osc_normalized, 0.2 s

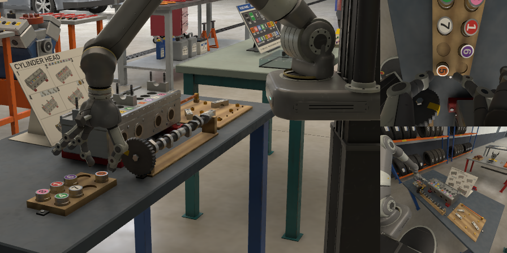R 619 161 74, 5 -2 -100, 90 -43 5, 45, tips 0 -35 176, 30 124 157, 0 33 178, -30 122 159. Base. Camera 327 1646 614, 3 -96 -29, -100 -3 -1

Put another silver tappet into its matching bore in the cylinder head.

[0.006, -0.002, -0.097, 0.000, 0.000, 0.000, 0.41, 0.000, 0.000, 0.000, 0.000, 0.000, 0.000, 0.000, 0.000, 0.000, 0.000, 0.000, 0.000, 0.000, 0.000, 0.000]
